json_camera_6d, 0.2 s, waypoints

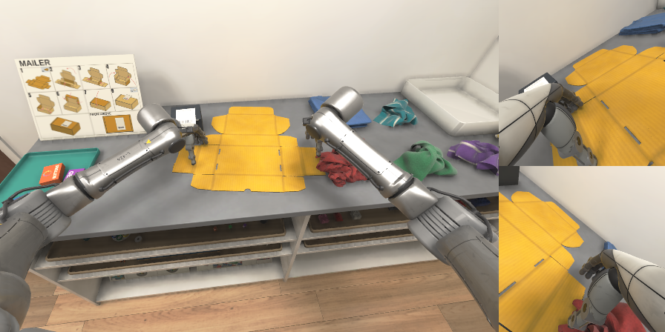R 224 -78 791, 5 72 69, -4 -69 72, 80, tips 11 3 135, 25 99 136, 7 99 135, -11 99 131. L -183 -56 831, 20 71 68, -14 71 -69, 94, tips 10 4 134, 25 -107 135, 7 -106 136, -12 -107 131. Base. Head 9 46. Camera 590, 0 -69 -72
{"right": {"position": [0.224, -0.078, 0.791], "rotation": [-0.998, 0.065, 0.007, -0.040, -0.691, 0.722], "gripper": 0.080, "thumb": [0.011, 0.003, 0.135], "index": [0.025, 0.099, 0.136], "middle": [0.007, 0.099, 0.135], "ring": [-0.011, 0.099, 0.131]}, "left": {"position": [-0.183, -0.056, 0.831], "rotation": [0.969, -0.045, -0.245, -0.143, 0.706, -0.694], "gripper": 0.094, "thumb": [0.010, 0.004, 0.134], "index": [0.025, -0.107, 0.135], "middle": [0.007, -0.106, 0.136], "ring": [-0.012, -0.107, 0.131]}, "base": [0.000, 0.000, 0.000], "head": [0.149, 0.800]}

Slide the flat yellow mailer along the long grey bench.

{"right": {"position": [0.207, -0.078, 0.812], "rotation": [-1.000, 0.009, 0.025, 0.011, -0.684, 0.729], "gripper": 0.093, "thumb": [0.010, -0.003, 0.134], "index": [0.025, 0.106, 0.136], "middle": [0.007, 0.105, 0.135], "ring": [-0.011, 0.107, 0.131]}, "left": {"position": [-0.204, -0.060, 0.833], "rotation": [0.974, -0.084, -0.212, -0.095, 0.697, -0.711], "gripper": 0.101, "thumb": [0.010, 0.007, 0.134], "index": [0.025, -0.110, 0.135], "middle": [0.007, -0.109, 0.136], "ring": [-0.012, -0.111, 0.131]}, "base": [0.000, 0.000, 0.000], "head": [0.153, 0.798]}
